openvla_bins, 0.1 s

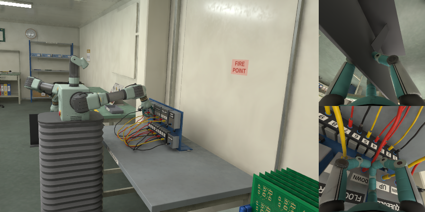R -66 86 2128, 34 87 35, -41 -19 89, 1, tips 0 -11 132, 7 5 131, -4 4 132. L -947 119 2409, -17 90 39, 41 43 -80, 0, tips 0 7 147, 5 -6 146, -4 -6 145. Base. Camera 650, 6 -98 -18

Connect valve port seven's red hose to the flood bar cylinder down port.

128 128 128 128 128 128 22 128 128 128 128 128 128 128 128 128 128 128 128 128 128 128 103 128 128 128 128 128 128 128 128 128 128 128 128
